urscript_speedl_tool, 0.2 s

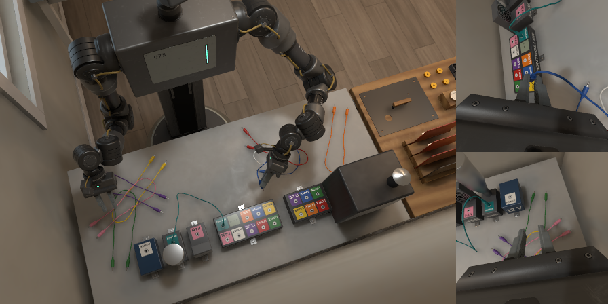R -388 1326 259, 21 76 -61, -95 0 -31, 26. L 160 1345 352, -38 72 -58, 8 65 76, 11. Base. Camera 1489, 2 94 33, 100 -2 0

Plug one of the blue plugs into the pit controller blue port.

speedl(in_tool([0.000, 0.000, 0.000, 0.00, 0.00, 0.00]), a=5) # right
rq_move(195) # right
speedl(in_tool([-0.019, -0.099, 0.066, 0.14, -0.16, -1.67]), a=5) # left
rq_move(255) # left
set_base([0.000, 0.000, 0.00])
